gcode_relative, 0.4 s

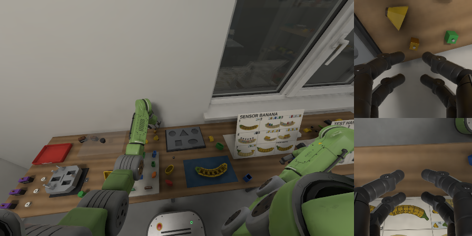R 290 -600 147, 0 0 -100, 0 100 0, 22, tips 18 -19 147, 18 19 147, -18 19 147, -18 -19 147. L 675 104 84, 24 -8 -97, 34 94 1, 22, tips 18 19 147, 18 -19 146, -18 -19 146, -18 19 146. Base. Camera 113 -10 747, 68 -7 -73, -10 -100 0

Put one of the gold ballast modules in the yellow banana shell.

T1 G91 G1 X0.0 Y0.0 Z0.0 A0.0 B0.0 C0.0 S21.9
T2 G91 G1 X9.6 Y-2.6 Z-16.0 A-0.4 B0.1 C1.5 S22.0
